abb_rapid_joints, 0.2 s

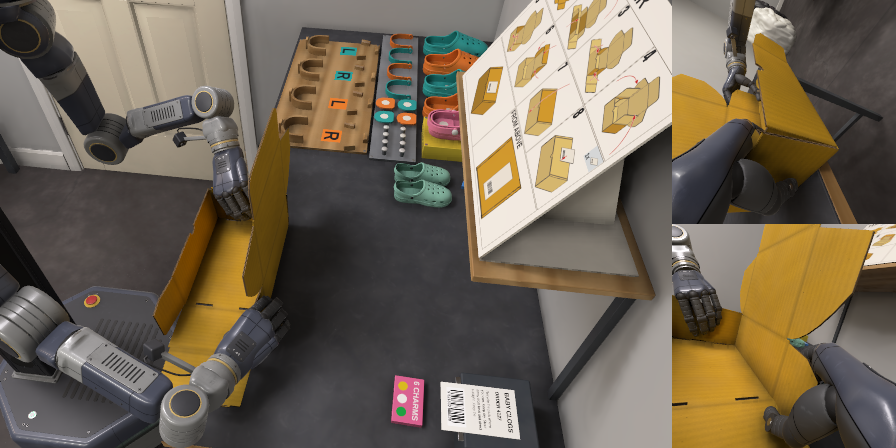R joints 20 38 1 44 76 -88 -76, 574 -154 803, 1 69 -73, 54 61 58, 41, tips 21 28 122, 20 84 125, 4 84 125, -12 77 122, -28 79 109. L joints 23 17 -24 97 47 -85 -87, 490 107 809, 42 -6 -91, -4 100 -8, 4, tips 15 -37 123, 21 -55 124, 4 -56 124, -12 -58 121, -28 -60 109. Torso joints 532. Base. Camera 759 -647 1618, -6 68 -73, 99 12 2
T_ROB_R: MoveAbsJ [19.8,38.5,0.5,43.5,76.4,-88.3,-75.5], vmax, fine, tool0;
T_ROB_R: g_MoveTo 41.1;
T_ROB_R: Set_thumb [21.1,27.7,122.1];
T_ROB_R: Set_index [20.2,83.9,125.0];
T_ROB_R: Set_middle [4.3,83.6,125.3];
T_ROB_R: Set_ring [-12.3,77.4,121.9];
T_ROB_R: Set_little [-27.7,79.1,108.8];
T_ROB_L: MoveAbsJ [23.4,17.3,-23.7,96.9,46.9,-84.7,-86.8], vmax, fine, tool0;
T_ROB_L: g_MoveTo 3.7;
T_ROB_L: Set_thumb [15.3,-36.9,123.3];
T_ROB_L: Set_index [21.5,-55.0,123.5];
T_ROB_L: Set_middle [3.9,-56.4,123.9];
T_ROB_L: Set_ring [-12.4,-58.3,120.9];
T_ROB_L: Set_little [-27.8,-60.0,108.7];
Set_torso [531.8];
Set_base [0.0,0.0,0.0];

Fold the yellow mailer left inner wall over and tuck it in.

T_ROB_R: MoveAbsJ [19.5,38.4,0.4,42.5,76.3,-88.0,-76.6], vmax, fine, tool0;
T_ROB_R: g_MoveTo 50.0;
T_ROB_R: Set_thumb [15.4,17.4,124.1];
T_ROB_R: Set_index [20.8,81.2,125.0];
T_ROB_R: Set_middle [4.3,83.4,125.3];
T_ROB_R: Set_ring [-12.4,77.2,121.9];
T_ROB_L: MoveAbsJ [23.5,16.4,-23.5,96.1,47.5,-83.4,-87.5], vmax, fine, tool0;
T_ROB_L: g_MoveTo 0.0;
T_ROB_L: Set_thumb [17.4,-65.4,110.2];
T_ROB_L: Set_index [20.4,-43.7,118.7];
T_ROB_L: Set_middle [4.4,-48.0,120.0];
T_ROB_L: Set_ring [-11.6,-55.8,119.9];
T_ROB_L: Set_little [-27.4,-58.8,108.4];
